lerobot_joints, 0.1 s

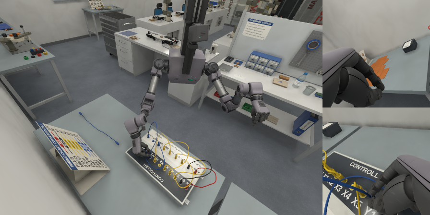R joints 42 11 76 37 -78 39, 703 -247 87, 7 73 -68, 94 -29 -21, 0, tips 15 37 124, 21 52 126, 5 44 64, -12 42 58, -27 39 53. L joints 43 27 118 26 -97 13, 592 370 313, 42 0 -91, -91 0 -42, 0, tips 12 -42 123, 21 -50 125, 5 -43 68, -11 -41 61, -27 -39 55. Torso joints 338. Base. Camera 1168 -213 936, -73 3 -68, -2 100 6
{"right_j1.pos": 42.4, "right_j2.pos": 11.5, "right_j3.pos": 76.1, "right_j4.pos": 36.7, "right_j5.pos": -78.2, "right_j6.pos": 38.8, "right_grip.pos": 0, "right_thumb_x.pos": 14.5, "right_thumb_y.pos": 37.4, "right_thumb_z.pos": 124.4, "right_index_x.pos": 20.8, "right_index_y.pos": 52.2, "right_index_z.pos": 125.6, "right_middle_x.pos": 5.0, "right_middle_y.pos": 43.8, "right_middle_z.pos": 64.5, "right_ring_x.pos": -11.6, "right_ring_y.pos": 41.6, "right_ring_z.pos": 57.6, "right_little_x.pos": -27.4, "right_little_y.pos": 38.9, "right_little_z.pos": 53.1, "left_j1.pos": 43.4, "left_j2.pos": 27.1, "left_j3.pos": 118.3, "left_j4.pos": 25.8, "left_j5.pos": -97.0, "left_j6.pos": 12.6, "left_grip.pos": 0, "left_thumb_x.pos": 11.9, "left_thumb_y.pos": -41.8, "left_thumb_z.pos": 122.7, "left_index_x.pos": 20.6, "left_index_y.pos": -49.7, "left_index_z.pos": 125.3, "left_middle_x.pos": 5.0, "left_middle_y.pos": -43.5, "left_middle_z.pos": 68.1, "left_ring_x.pos": -11.5, "left_ring_y.pos": -40.9, "left_ring_z.pos": 60.8, "left_little_x.pos": -27.4, "left_little_y.pos": -38.8, "left_little_z.pos": 55.1, "t1.pos": 338.5, "forward.pos": 0.0, "left.pos": 0.0, "turn_left.pos": 0.0}

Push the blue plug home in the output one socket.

{"right_j1.pos": 42.0, "right_j2.pos": 11.2, "right_j3.pos": 75.7, "right_j4.pos": 36.3, "right_j5.pos": -78.0, "right_j6.pos": 38.5, "right_grip.pos": 0, "right_thumb_x.pos": 16.9, "right_thumb_y.pos": 53.0, "right_thumb_z.pos": 118.7, "right_index_x.pos": 20.0, "right_index_y.pos": 37.0, "right_index_z.pos": 119.1, "right_middle_x.pos": 5.0, "right_middle_y.pos": 44.8, "right_middle_z.pos": 63.0, "right_ring_x.pos": -11.6, "right_ring_y.pos": 42.4, "right_ring_z.pos": 55.9, "right_little_x.pos": -27.3, "right_little_y.pos": 39.4, "right_little_z.pos": 52.3, "left_j1.pos": 43.3, "left_j2.pos": 27.3, "left_j3.pos": 118.6, "left_j4.pos": 26.1, "left_j5.pos": -97.1, "left_j6.pos": 12.8, "left_grip.pos": 0, "left_thumb_x.pos": 13.2, "left_thumb_y.pos": -44.8, "left_thumb_z.pos": 122.3, "left_index_x.pos": 20.6, "left_index_y.pos": -48.6, "left_index_z.pos": 124.9, "left_middle_x.pos": 5.0, "left_middle_y.pos": -43.5, "left_middle_z.pos": 68.0, "left_ring_x.pos": -11.5, "left_ring_y.pos": -40.9, "left_ring_z.pos": 61.1, "left_little_x.pos": -27.1, "left_little_y.pos": -38.8, "left_little_z.pos": 55.4, "t1.pos": 338.0, "forward.pos": 0.1, "left.pos": -0.2, "turn_left.pos": 0.0}
